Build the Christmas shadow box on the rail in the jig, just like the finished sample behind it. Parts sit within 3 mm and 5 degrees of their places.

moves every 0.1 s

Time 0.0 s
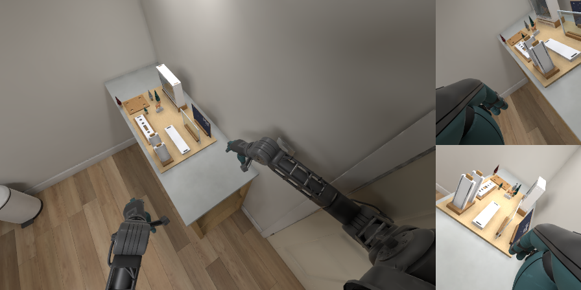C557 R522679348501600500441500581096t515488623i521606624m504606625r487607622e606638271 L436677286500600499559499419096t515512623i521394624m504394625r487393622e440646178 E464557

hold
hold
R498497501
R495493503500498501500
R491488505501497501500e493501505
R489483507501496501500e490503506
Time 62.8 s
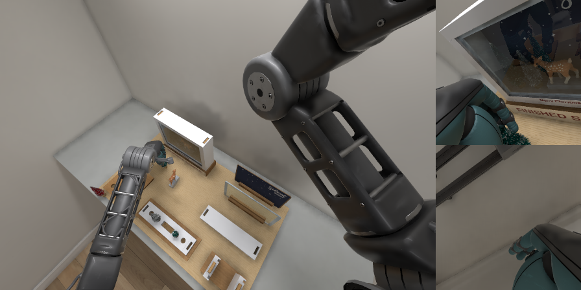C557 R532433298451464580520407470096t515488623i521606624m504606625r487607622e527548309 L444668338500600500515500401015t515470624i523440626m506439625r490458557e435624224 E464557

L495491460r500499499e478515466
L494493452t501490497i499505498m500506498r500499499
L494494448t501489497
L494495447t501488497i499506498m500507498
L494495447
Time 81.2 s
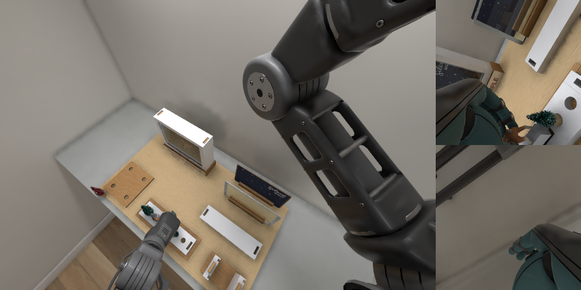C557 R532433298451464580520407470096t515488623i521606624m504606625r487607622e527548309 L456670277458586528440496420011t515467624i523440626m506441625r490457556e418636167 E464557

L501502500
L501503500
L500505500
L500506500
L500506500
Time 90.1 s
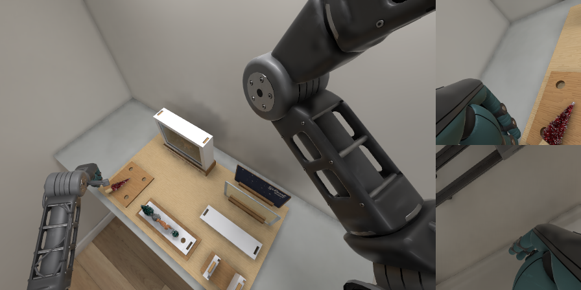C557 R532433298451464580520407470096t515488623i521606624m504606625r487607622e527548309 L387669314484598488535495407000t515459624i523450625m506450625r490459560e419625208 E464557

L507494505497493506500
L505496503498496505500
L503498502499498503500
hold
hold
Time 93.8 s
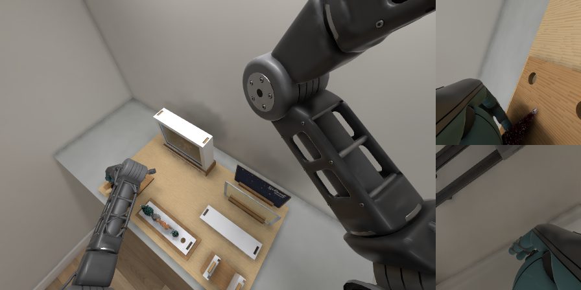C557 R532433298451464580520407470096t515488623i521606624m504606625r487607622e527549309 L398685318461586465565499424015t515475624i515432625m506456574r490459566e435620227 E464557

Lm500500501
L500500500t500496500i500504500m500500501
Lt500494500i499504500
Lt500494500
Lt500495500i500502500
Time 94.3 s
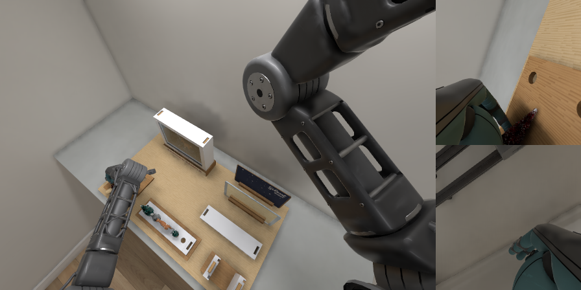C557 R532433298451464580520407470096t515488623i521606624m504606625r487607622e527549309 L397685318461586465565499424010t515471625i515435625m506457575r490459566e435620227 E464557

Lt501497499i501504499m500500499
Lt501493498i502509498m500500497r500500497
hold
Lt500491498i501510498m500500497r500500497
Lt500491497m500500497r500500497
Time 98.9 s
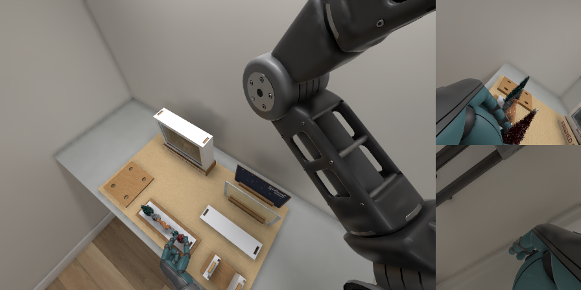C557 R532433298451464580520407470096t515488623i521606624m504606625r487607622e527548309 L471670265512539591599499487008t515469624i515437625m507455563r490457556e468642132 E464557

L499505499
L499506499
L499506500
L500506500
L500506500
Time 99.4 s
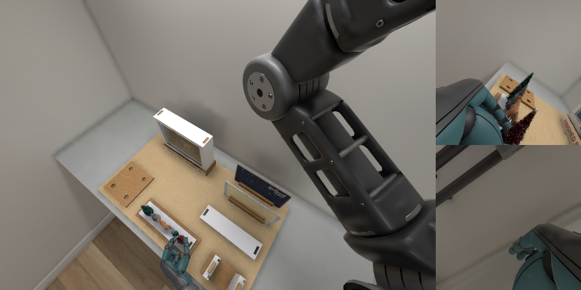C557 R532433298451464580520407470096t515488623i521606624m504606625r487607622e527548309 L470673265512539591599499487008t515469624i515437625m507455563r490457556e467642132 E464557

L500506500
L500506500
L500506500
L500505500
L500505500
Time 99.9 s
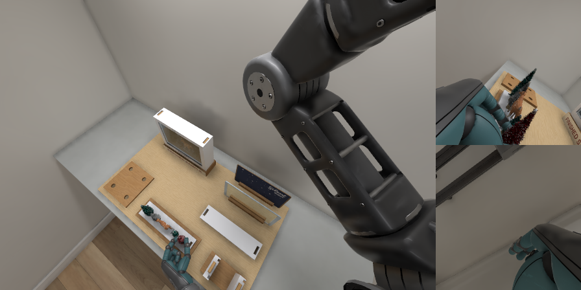C557 R532433298451464580520407470096t515488623i521606624m504606625r487607622e527548309 L470676265512539591599499487008t515469624i515437625m507455563r490457556e467642132 E464557

L500505500
hold
hold
L500500500
hold
hold
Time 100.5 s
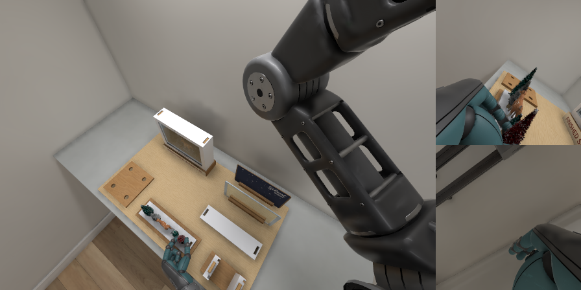C557 R532433298451464580520407470096t515488623i521606624m504606625r487607622e527548309 L470676265512539591599499487008t516469624i516437625m507455563r490457556e467642133 E464557

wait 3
Lt500493498i501506498
Lt500499500i500501500
Lt500502500i500498500
Lt500504500i500496500
Li500497500
L500500499
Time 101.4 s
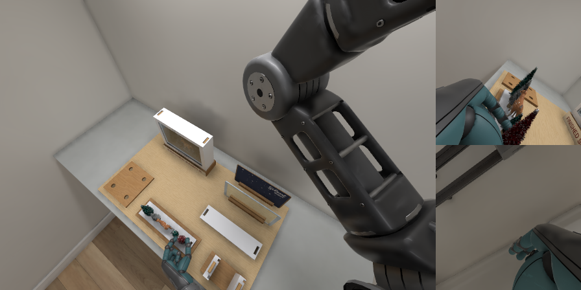C557 R532433298451464580520407470096t515488623i521606624m504606625r487607622e527548309 L470677265512539591599499487013t516473624i516433625m507455563r490457556e467642133 E464557

Lt500502500m500501505r500501504
Lm500502507r500502506
L500498495m500501508r500503507
L499493485m500500503r500501506
L497490472t499506500i499493500m500500502
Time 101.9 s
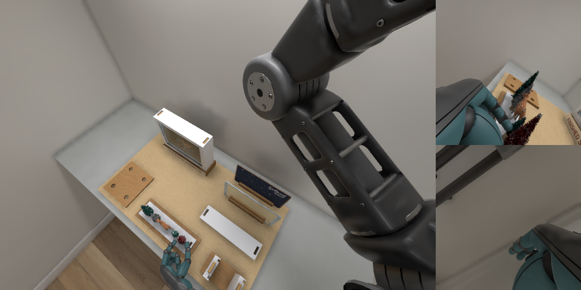C557 R532433298451464580520407470096t515488623i521606624m504606625r487607622e527548309 L470675260512539591599499487015t515474624i516432625m507456570r490460564e467641130 E464557

L496489462m500500502
L497490460m500501503r500500501
L498493466i500498500m500500503r500500501
L499496477t500501500
L499498490
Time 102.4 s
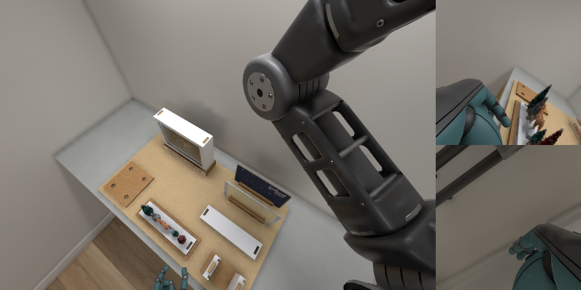C557 R532433298451465580520407470096t515488623i521606624m504606625r487607622e527548309 L468671244512540591599499487024t515480624i515426625m507457574r490460566e460629115 E464557

hold
hold
hold
R500499500
R500495500e500495500 L500495500e498495501
R500488500e500488500 L500488500e498488501
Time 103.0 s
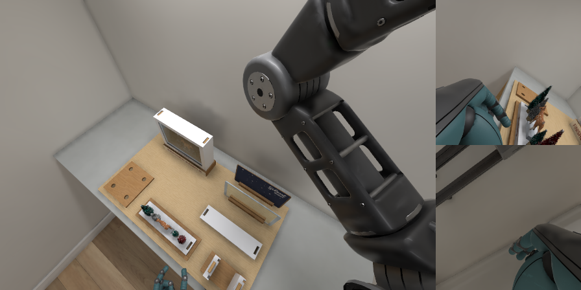C557 R532433298451465580520407470096t515488623i521606624m504606625r487607622e527548309 L468671243512539591599499487024t515480624i515426625m507457574r490460566e459628115 E464557

R500482500e500482500 L500482500e499482500
R500478500e500478500 L500478500e500480500
R500475500e501475499 L500475500e500478499
R500475500e500476499 L500475500e500478499
R500478500e500478500 L500478500e500479500
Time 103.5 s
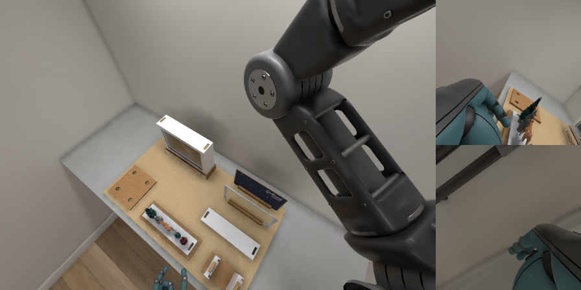C557 R530431300449465579520407471096t515488623i521606624m504606625r487607622e526545310 L468669244510539591599499489024t515480624i515426625m507457574r490460566e462627115 E464557

R500480500e500479500 L500480500e500479500
R500480500e500479500 L500480500e500479500
R500479500e500479500 L500479500e500479500
R500479500e500479500 L500479500e500479500
R500480500e500480500 L500479500e500479500
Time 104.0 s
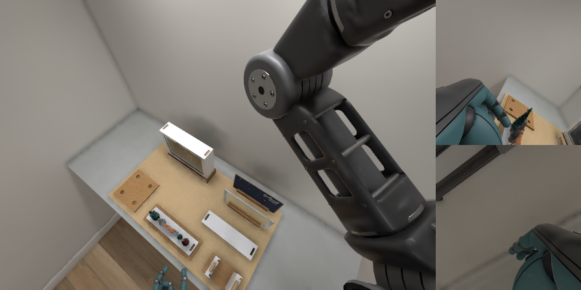C557 R530429297450465579520407471096t515488623i521606624m504606625r487607622e526545308 L467667242511539591599499488024t515480624i515426625m507457574r490460566e459626113 E464557

R500479500e500479500 L500479500e500479500
R500479500e500479500 L500479500e500479500
R500479500e500479500 L500479500e500479500
R500480500e500480500 L500480500e500479500
R500481500e500481501 L500481500e500480501
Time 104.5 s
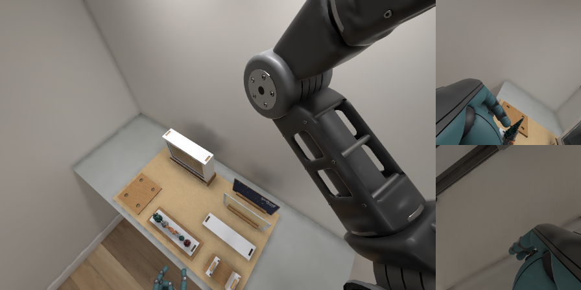C557 R530428299450465579520407471096t515488623i521606624m504606625r487607622e525542309 L467665243511539591599499488024t515480624i515426625m507457574r490460566e459624115 E464557

R500485500e499484501 L500485500e500481502
R500492500e499491501 L500492500e500487501
hold
hold
hold
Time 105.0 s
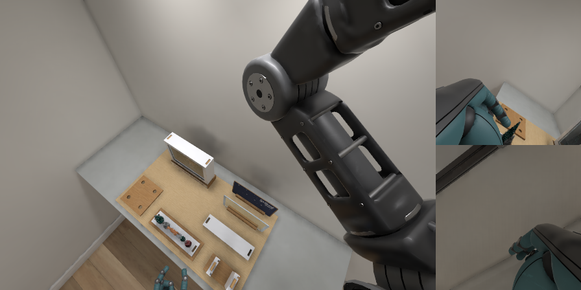C557 R530434300451465579520406471096t515488623i521606624m504606625r487607622e526549312 L467671245512539591599499488024t515480624i515426625m507457574r490460566e458629117 E464557

hold
hold
B499500497
B496499485
B491497469
B487495453
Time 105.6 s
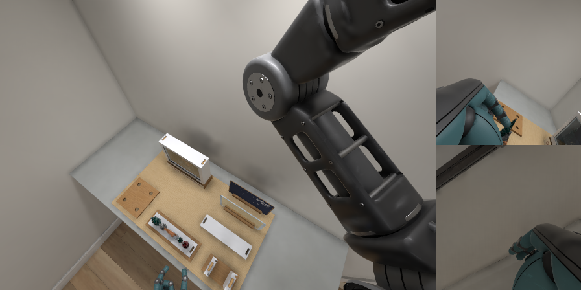C559 R532433298449464579520407471096t515488623i521606624m504606625r487607622e527548309 L469671242510539591599499489024t515480624i515426625m507457574r490460566e463629113 E464557

B484493441
B483492434
B482492434
B484492438
B487491447
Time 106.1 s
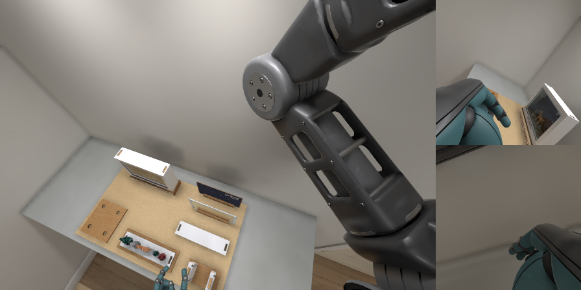C557 R532432298451465580520406471096t515488623i521606624m504606625r487607622e528547309 L469669243512539591599499487024t515480624i515426625m507457574r490460566e460627116 E464557

B491493461
B495496478
hold
hold
hold
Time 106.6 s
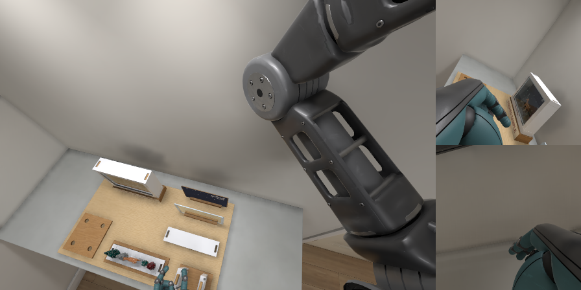C557 R527433304449465578520407471096t515488623i521606624m504606625r487607622e523548315 L465670248510539591599499490024t515480624i515426625m507457574r490460566e459628119 E464557

hold
hold
hold
E506501
E525504
E556510
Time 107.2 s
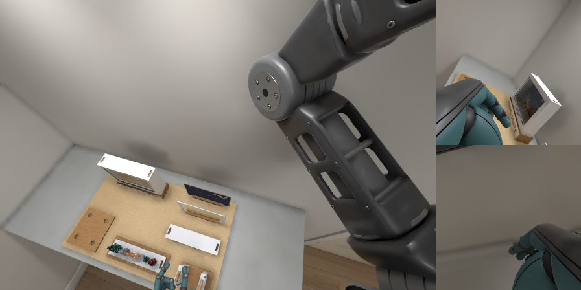C557 R532431303452465580519407470096t515488623i521606624m504606625r487607622e528546314 L467668249514539591599499485024t515480624i515426625m507457574r490460566e456626121 E466557

E590516
E619521
E638524
E645526
E640525
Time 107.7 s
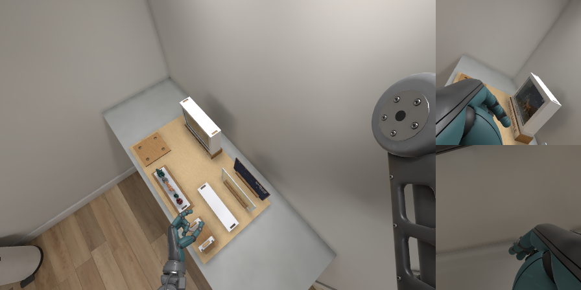C563 R564429270507464593499407464096t515488623i521606624m504606625r487607622e567544282 L481666263563539567573499432024t515480624i515426625m507457574r490460566e399624164 E505564

E622522
E594517
E558510
hold
hold
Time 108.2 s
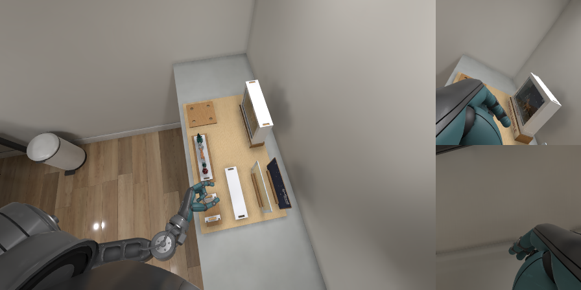C569 R569431239550464579482407469096t515488623i521606624m504606625r487607622e578546248 L492669272587539529532499405024t515480624i515426625m507457574r490460566e374627223 E528568

hold
hold
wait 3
Lt500503501i500496501m499500504
Lt500512502i502486502m499497520
Lt500523501i504479501m498476542
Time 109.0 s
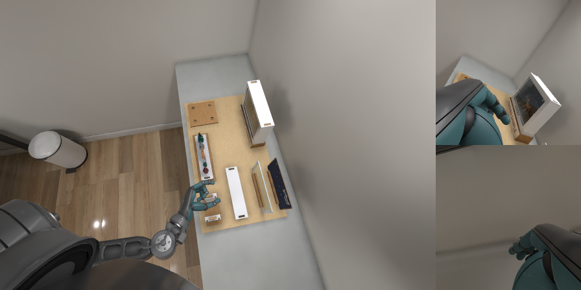C569 R569431238551464579482407469096t515488623i521606624m504606625r487607622e578546247 L493669272587539528531499405036t514488626i516416627m506457586r490460566e373627224 E529568

Lt501527498i506475498m499453546
Lt501520496i506483497m500441530
Li505490498m502463510
Li503496499m502479500
Lm501492499
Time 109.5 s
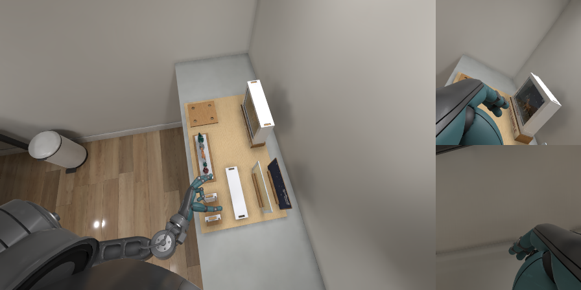C569 R569431238551464579482407469096t515488623i521606624m504606625r487607622e578546247 L493669272587539528531499405096t515512623i524394624m506397626r490460566e373627224 E529568

Lt500501500
Lm500498500
hold
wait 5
L501501502
L502502505500500501500
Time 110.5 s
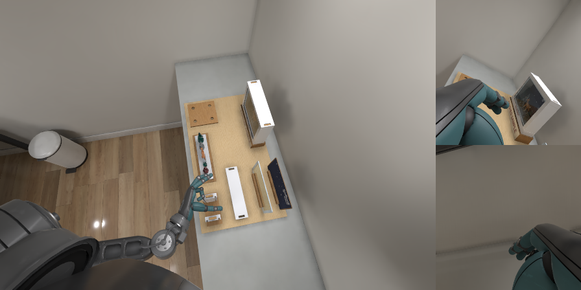C569 R569431238551464579482407469096t515488623i521606624m504606625r487607622e578546247 L493669272587540528531499405096t515512623i524394624m506393625r490460566e374627225 E529568

L504503508500501502500e503505506
L505505510500501503500e504506510
L506506513500501504500e505507511
L508506515499501504500e507508512
L509506517499502505500e508509514
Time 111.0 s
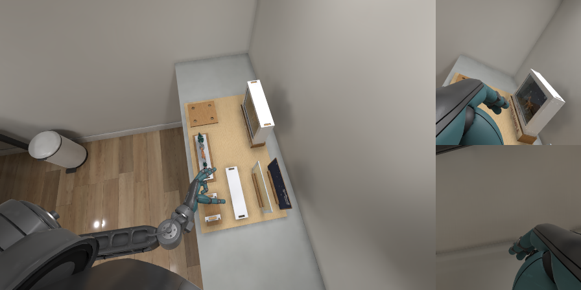C569 R569431238551464579482407469096t515488623i521606624m504606625r487607622e578546247 L496672279585545527530500404096t515512623i524394624m506393625r490460566e376631229 E529568

L511506518499503506500e508510516
L513506519499504506500e510511519
L515505518499504507500e511510521
L516505517499505508500e512510523
L518505515499507509500e513510524
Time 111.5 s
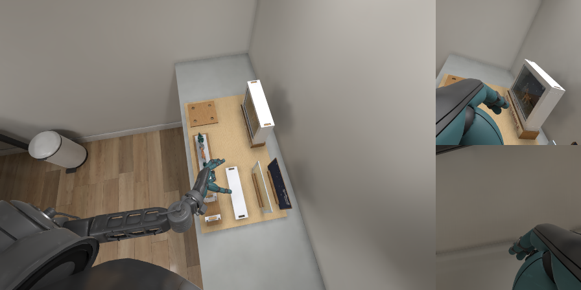C569 R569431238551465579482407469096t515488623i521606624m504606625r487607622e578546247 L504676288580556519521502402096t515512623i524394624m506393625r490460566e382636240 E529568

L520505513499510511500e514509526
L522505508499512512500e515507528
L522505504499514513500
L522504499500516515500
L522504495500519516500
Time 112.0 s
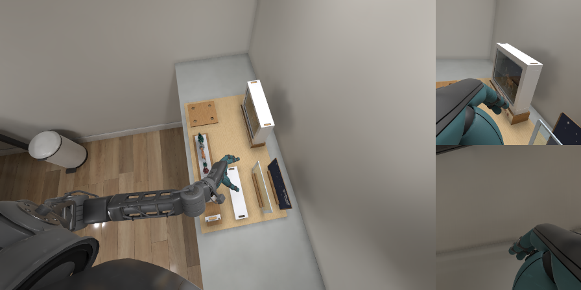C569 R569431238551464579482407469096t515488623i521606624m504606625r487607622e578547247 L515679290567575500495504400096t515512623i524394624m506393625r490460566e390640255 E529568

L521504490500522516500e517501532
L518503487501525517500e517499532
L515502484501528517500e517497533
L513500483502530516500e517494534
L509499482502532515500e518491535
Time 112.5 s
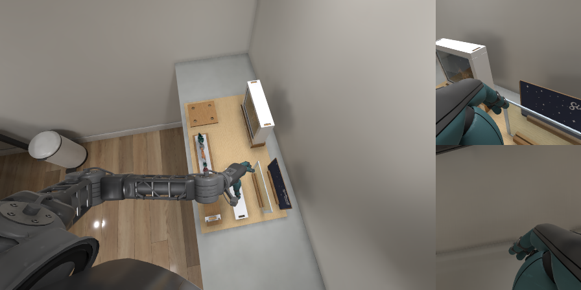C569 R569431238551464579482407469096t515488623i521606624m504606625r487607622e578546247 L523681281535591476448498415096t515512623i524394624m506393625r490460566e400639272 E529568

L505498482503533515500e518489535
L500496483503535514500e518487534
L497494483503536513500
L493492484502537512500
L490490486502538511500
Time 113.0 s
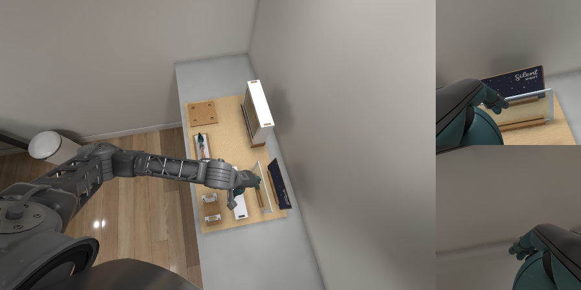C569 R569431238551464579482407469096t515488623i521606624m504606625r487607622e578546247 L521678273497596472411485458096t515512623i524394624m506393625r490460566e410632290 E529568

L487487488501538509500e516478530
L486485490500538508500e515477529
L484484493499537507500e514476526
L483483494498536505500e513475524
L482481496497535504500e512475522
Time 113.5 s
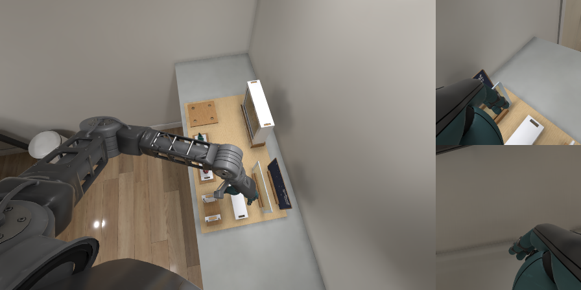C569 R569431238551464579482407469096t515488623i521606624m504606625r487607622e578546247 L511669268467593487409472530096t515512623i524394624m506393625r490460566e417619305 E529568

L483480497496533503500e511475520
L483479498495532502500e510475518
L484479500494530501500e509475516
L485479501493527501500e508476514
L486479501492525500500e507476513
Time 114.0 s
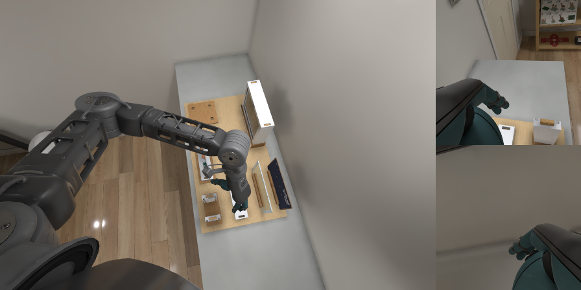C569 R569431238551464579482407469096t515488623i521606624m504606625r487607622e578547247 L502658268461592498440476576096t515512623i524394624m506393625r490460566e422606314 E529568

L487479501492523499500e505478511
L488480501492521499500e505480509
L490481501492519498500e504480508
L491482501492516498500e504481507
L492484501493514498500e502483506
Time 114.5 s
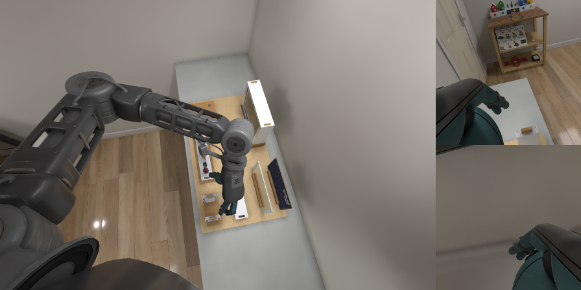C569 R569431238551464579482407469096t515488623i521606624m504606625r487607622e578546247 L496647269464593498470491595096t515512623i524394624m506393625r490460566e424595319 E529568

L494486500494512499500e502486505
L495487500494510499500e503487504
L496490500495508499500e501491503
L497492501496505499500e500493502
L498495500497503499500e500495501
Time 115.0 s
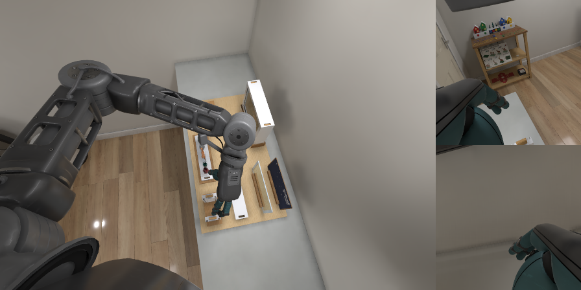C569 R569431238551465579482407469096t515488623i521606624m504606625r487607622e578546247 L494642269466594495484500599096t515512623i524394624m506393625r490460566e425589321 E529568

L499497500499502499500
hold
L500500500
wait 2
L500511500t500482502i500512501m500512500
L500524500
